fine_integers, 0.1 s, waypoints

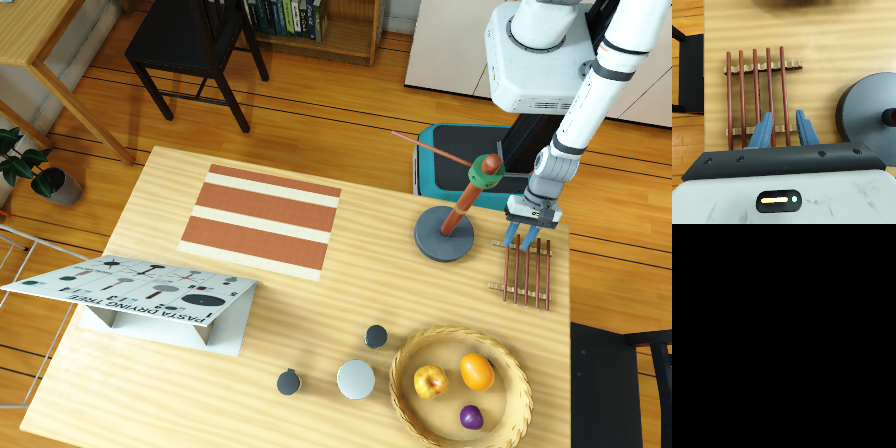R 135 600 815, 8 51 -86, 99 -16 0, 34. Base. Camera 552 942 1719, 4 -38 -93, -100 -6 -2
13462,59955,81492,-20753,-17737,-5744,3354,0,0,0

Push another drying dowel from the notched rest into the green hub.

13489,60067,81342,-20754,-17738,-5743,3354,83,1,1
